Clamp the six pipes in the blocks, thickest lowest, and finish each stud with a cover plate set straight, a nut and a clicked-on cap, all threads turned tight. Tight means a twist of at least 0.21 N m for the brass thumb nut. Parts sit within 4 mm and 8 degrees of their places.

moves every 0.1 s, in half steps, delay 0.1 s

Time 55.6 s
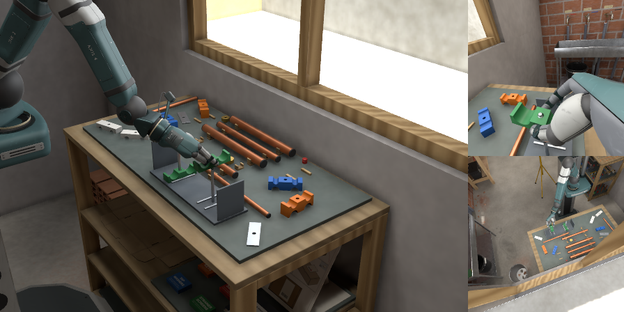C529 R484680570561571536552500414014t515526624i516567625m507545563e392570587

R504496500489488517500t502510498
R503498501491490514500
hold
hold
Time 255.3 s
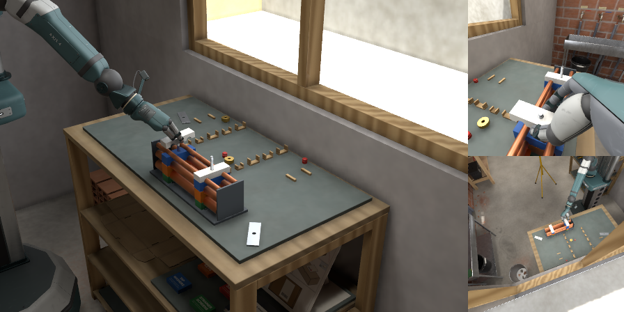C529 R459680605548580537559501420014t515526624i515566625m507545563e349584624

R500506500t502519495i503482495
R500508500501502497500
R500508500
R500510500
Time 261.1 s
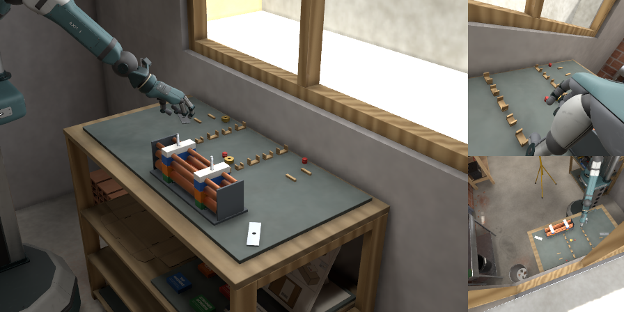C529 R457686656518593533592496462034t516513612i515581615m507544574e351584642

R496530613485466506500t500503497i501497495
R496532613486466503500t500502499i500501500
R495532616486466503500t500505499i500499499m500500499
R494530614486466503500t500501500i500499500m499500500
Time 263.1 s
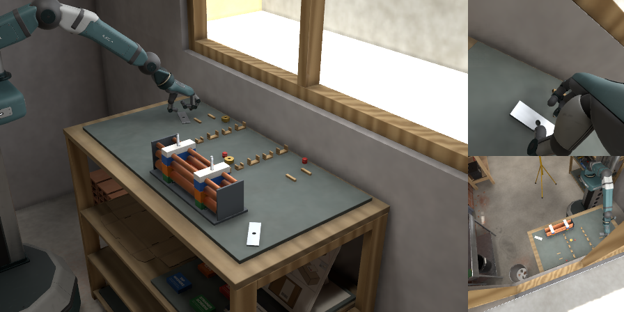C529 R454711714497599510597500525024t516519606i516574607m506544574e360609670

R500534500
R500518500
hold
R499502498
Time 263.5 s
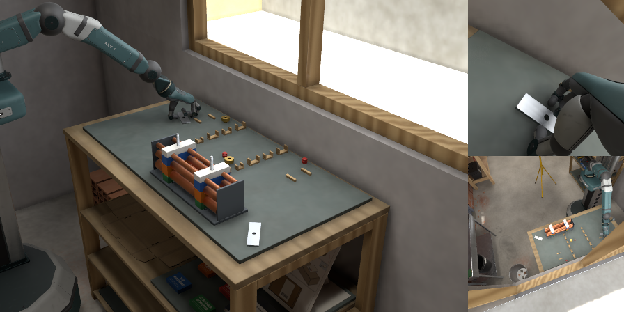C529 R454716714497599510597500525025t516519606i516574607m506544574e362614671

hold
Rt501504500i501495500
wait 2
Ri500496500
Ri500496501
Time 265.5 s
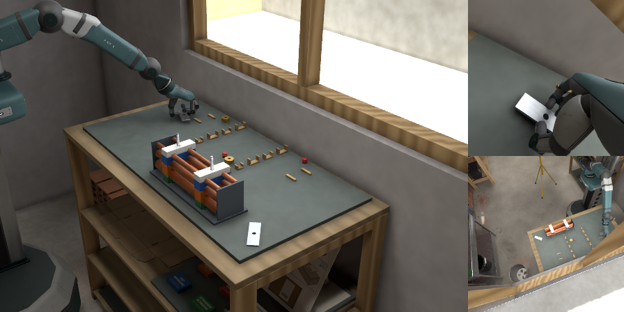C529 R454713713498599510597500525014t517526607i518566608m506544568e361611670

R505448418500512500500
R504452408500514500500m500500497
R505454402500516500500
R507454401500516500500
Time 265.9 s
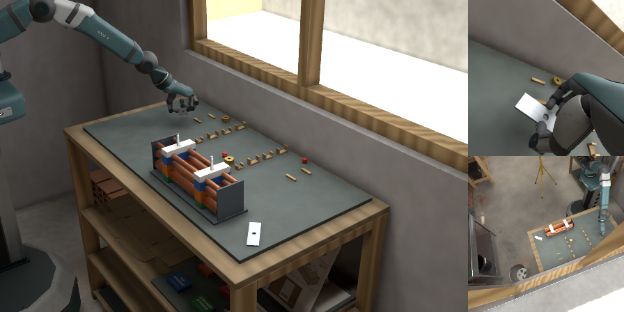C529 R455703698499599510599500517014t518526607i517566608m506544565e359601663

R506454400498516501500i502491496m500501499
R506454400498516501500
R506454400498516501500
R507454401500516500500
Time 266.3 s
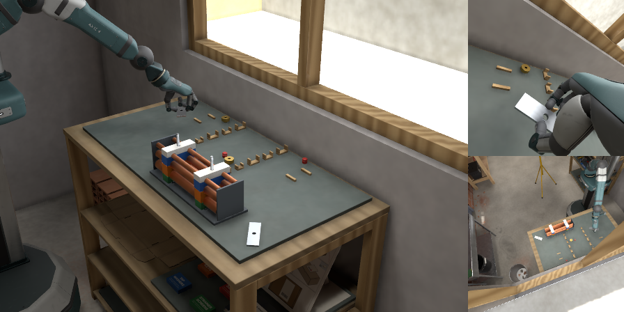C529 R456694678500599511600500505015t517526607i518566608m506545563e356592653

R507454401500516500500
R504456401500516500500
R503458399498516501500
R505460398498516501500
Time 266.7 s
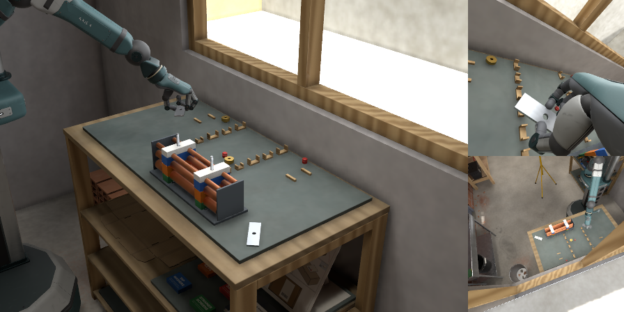C529 R457684657501599511600500493015t517526607i518566608m506545563e353586645

R507466397500516500500
R508470394500518500500
R506476391500518500500
R504482392500516500500
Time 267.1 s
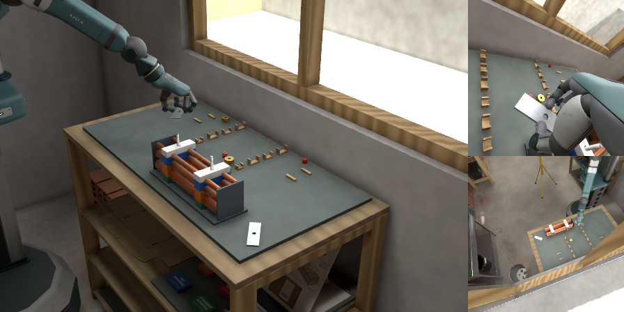C529 R459677636502599510598500481015t518526607i518566608m506545563e351584637

R504488392500516500500
R506494395500516500500
R505498414500514500500
R502500436500510500500
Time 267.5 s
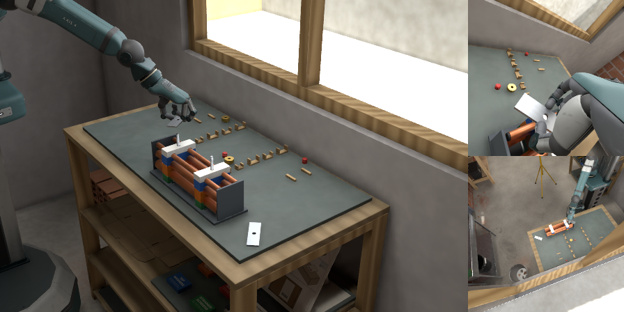C529 R460674614503599510595500469015t518526607i518566608m506545563e351585628

R499500464
R500500487
hold
hold
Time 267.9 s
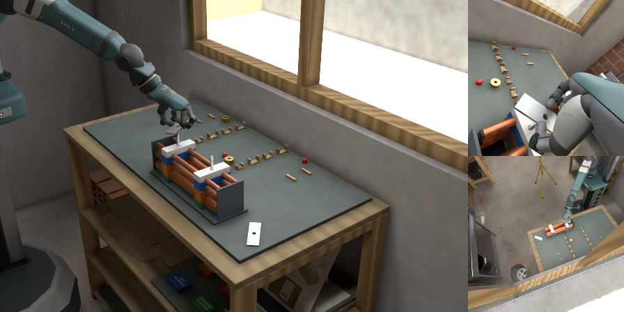C529 R460675606503599510594500465015t518526607i518566608m506545563e351586625

R499498498
hold
hold
R499498498
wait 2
R500498500
hold
R500502500502502499500
R498508501505508502500
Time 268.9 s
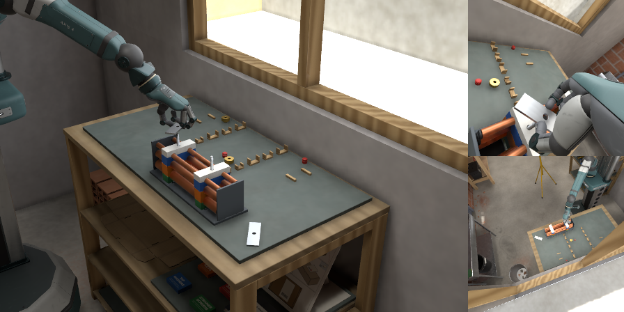C529 R460674605504599510594500465015t518526607i518566608m506545563e351586625

R497514499508510503500
R499518498507510501500
R500524500506508499500
R500532500
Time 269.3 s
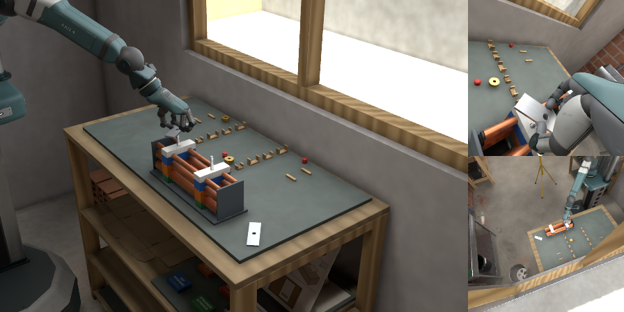C529 R460677605504599514591502459015t518526607i518566608m506545563e352588625

R497530499504506498500
R499518498511514494500
R497506499515524490500
R496502497519528488500
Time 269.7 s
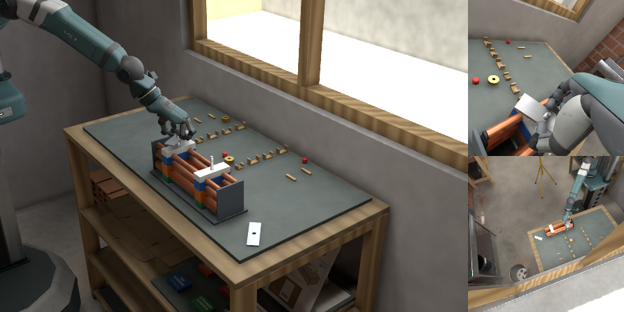C529 R460683606506598518588503453015t518526607i518566608m506545563e354589624

R496500497519530485500
R498500496521530484500
R497502499520530483500
R497502499521528480500
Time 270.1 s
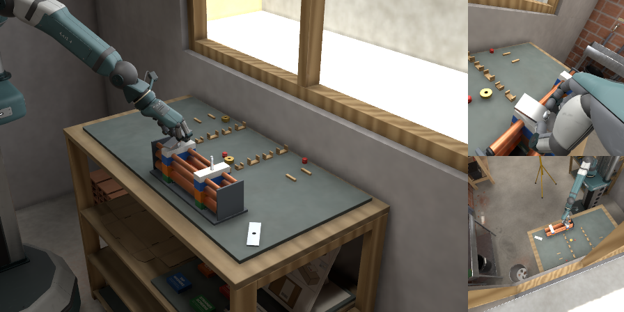C529 R460683606521593529577502436015t517526607i518566608m506545563e352588624

R496502497520526478500
R496502497520524478500
R496502497518522479500
R497502499516516483500
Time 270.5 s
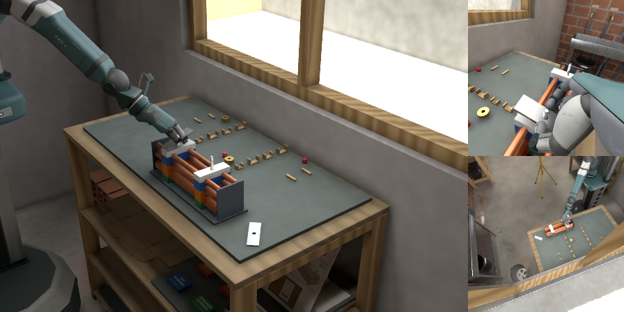C529 R460683606542583536563502422015t517526607i518566608m506545563e351586624

R497500499510510488500
hold
hold
hold
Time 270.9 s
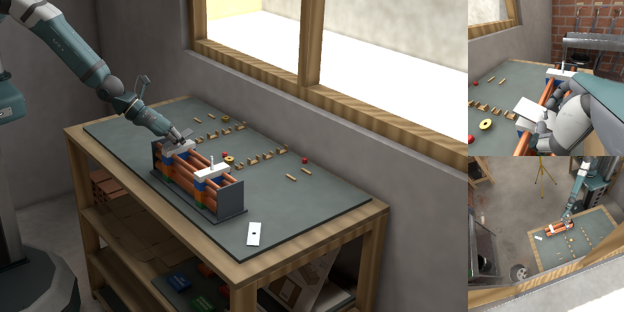C529 R460683606552576538557503418015t517526607i518566608m506545563e351586624

hold
R499502498499500498500
R499502498498500496500
hold
R498500501499500498500
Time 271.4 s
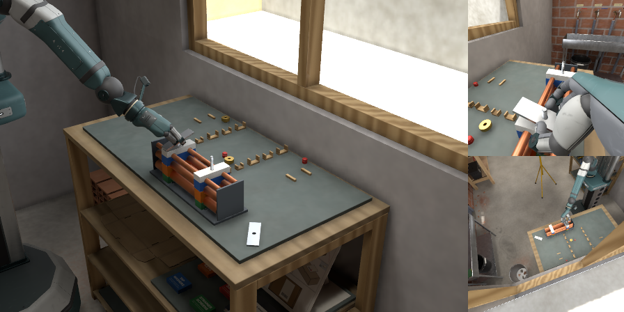C529 R461684605553576538557501418015t518526607i518566608m506545563e351586624

R498504501499500498500
R498508501
R499508498499500498500
R500508500
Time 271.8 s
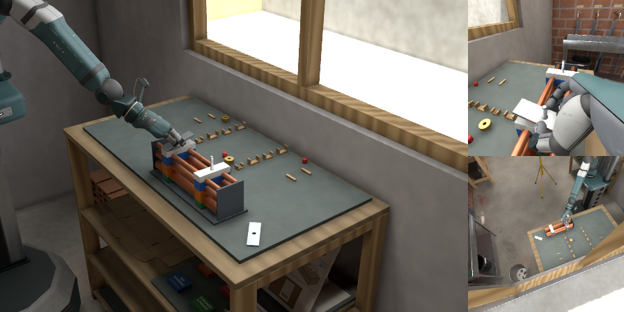C529 R460685606554576538557501418015t517526607i518566608m506545563e351587624

R500508500
R500508500
R500510500
R498508501
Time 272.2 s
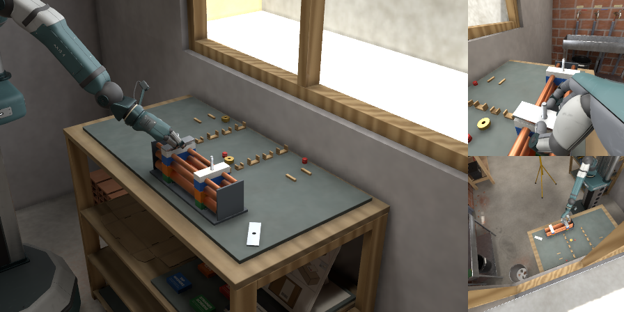C529 R461687605554575537557500418015t517526607i518566608m506545563e352588623

hold
hold
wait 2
Rt500505498i500493498
Rt500502499i500498499
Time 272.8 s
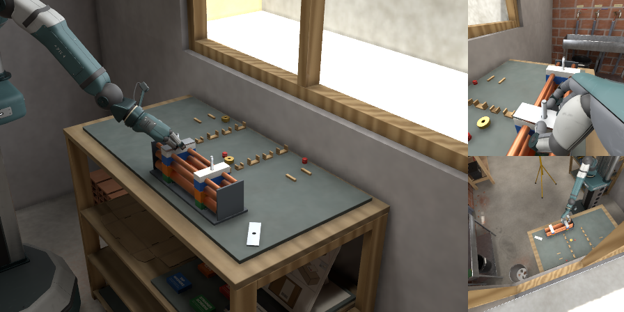C529 R460687606554575538557500418015t518526607i518566608m506545563e353588623

Rt500499500i500501500
Rt499496500i500503500
Rt499494501i500506500
Rt499492500i499510499m500499505
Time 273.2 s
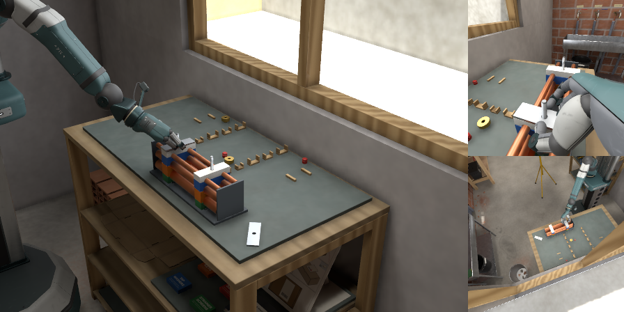C529 R460688606554575537557500418016t518525607i518567608m506545563e353588623

Rt499495499i499507499m500498507
Rt499498499m500498508
R500496500m500500506
R500474500498498501500m500501504
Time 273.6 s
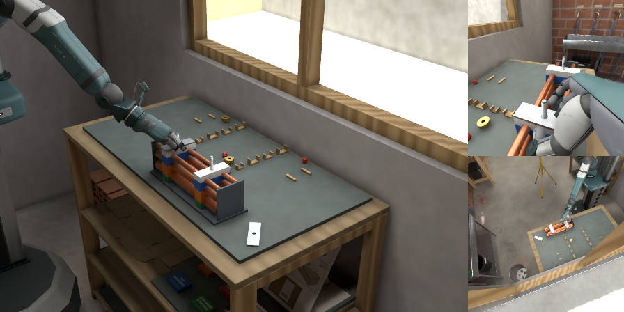C529 R460688606554575537557500418026t516518607i517576607m506543569e353588623

R500452500495494503500m500501503
R498452501487488509500
R499466503478480514500
R502476504475476517500
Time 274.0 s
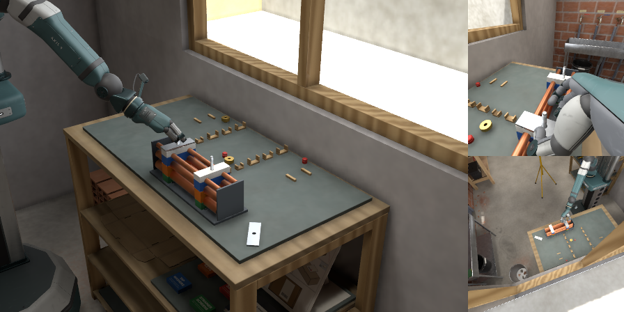C529 R460680606550579536561498420027t516518607i517576607m506544574e349584624

R500480504475476517500
R500480504476474515500
R500480504476474515500
R500480504477474517500
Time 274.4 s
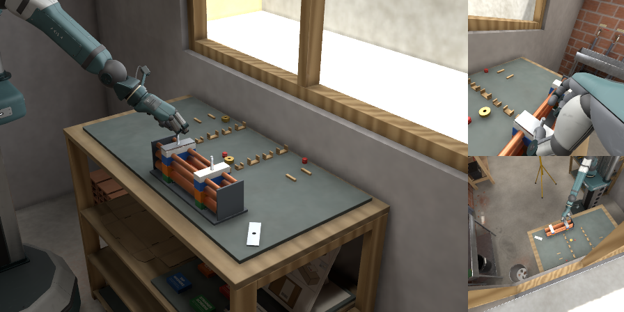C529 R460676606534590528574493433027t516518607i517576607m506544574e348582625

R500480504477474517500
R498482505478472514500
R498482505478472514500
R500482504479472516500
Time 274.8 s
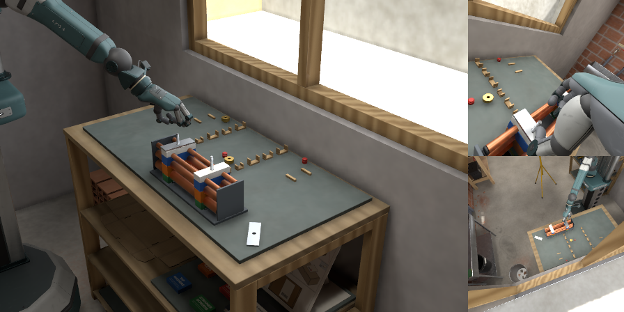C529 R459672606519597517587492451027t516518607i517576607m506544574e347582626

R500482504479472516500
R498484505481472515500
R498484505482472514500
R499486503485476510500
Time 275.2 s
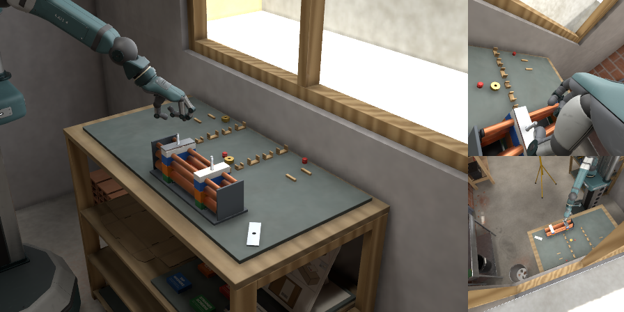C529 R458669607506600505596496471027t516518607i517576607m506544574e348582626

R499490503489482508500
R499494503
R500496500498498501500
R500498500
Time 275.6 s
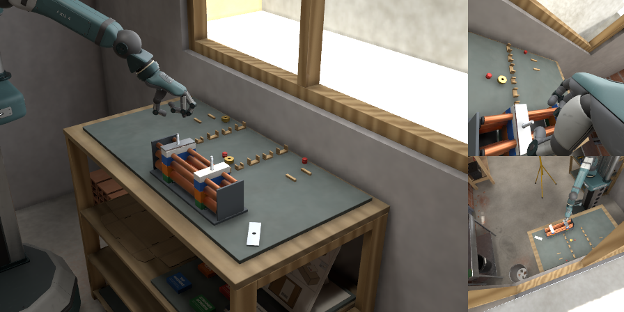C529 R458667607499600497599500484027t516518607i517576607m506544574e348582627

hold
R500500500500500500500
hold
B502500500
B510500500
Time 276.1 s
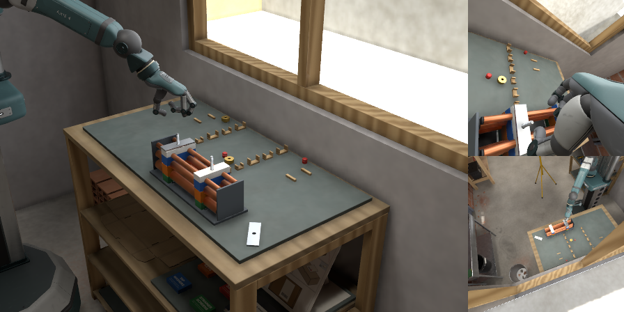C529 R458667607499600496599500484027t516518607i517576607m506544574e348582627

R500500500 B520500501
B531500502
B541500503
B550500503
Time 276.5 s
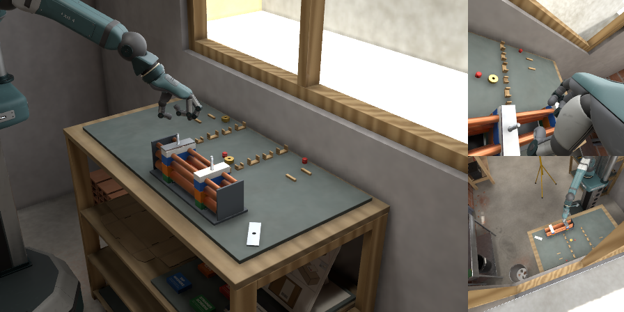C529 R463666600500600496599500484027t516518607i517576607m506544574e353582621

B557500503
B563500503
B567500504
B569500504
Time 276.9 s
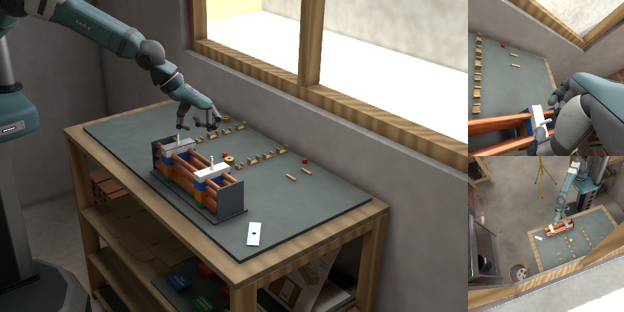C529 R478666581500600496599500485027t516518607i517576607m506544574e366582602

B569500503
B568500503
B565500503
B559501503
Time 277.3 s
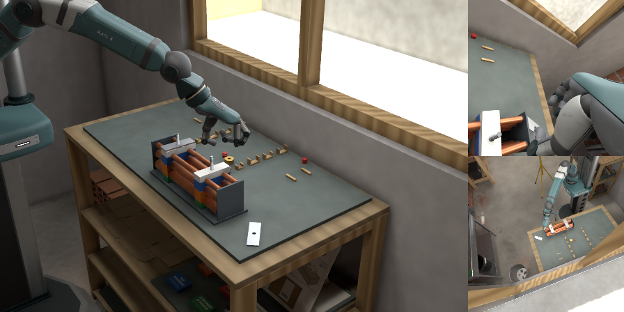C529 R496667559499600497599500486027t516518607i517576607m506544574e384582579

B553500503
B546500501
B537500500
B527500502
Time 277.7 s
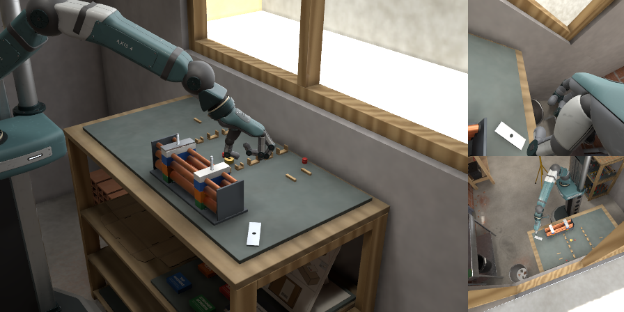C529 R509667543499600497599500486027t516518607i517576607m506544574e398582561

B516500501
hold
hold
hold
